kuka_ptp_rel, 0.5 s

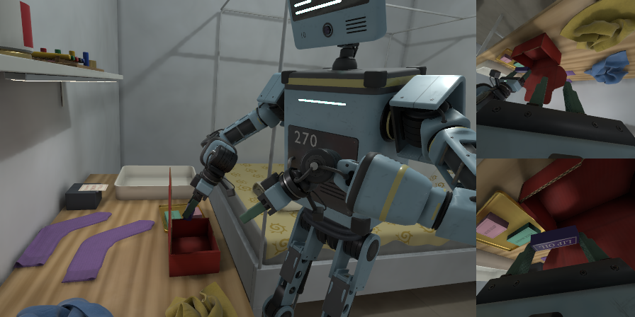R joints 44 45 -63 125 22 -104 99, 386 -256 120, 40 -30 -86, 59 81 -1, 84. L joints 64 50 -69 128 61 -54 12, 395 76 238, 33 -63 -71, 89 46 0, 32. Torso joints 513. Base. Camera 796 560 523, -57 -78 -24, -82 57 7

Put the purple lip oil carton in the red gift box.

R: PTP_REL {A1 6.36, A2 -13.17, A3 -3.59, A4 -13.03, A5 -0.81, A6 5.37, A7 -11.59}
R: GRIP(81.7)
L: PTP_REL {A1 -0.08, A2 -0.07, A3 -0.08, A4 -0.04, A5 -0.08, A6 0.01, A7 0.05}
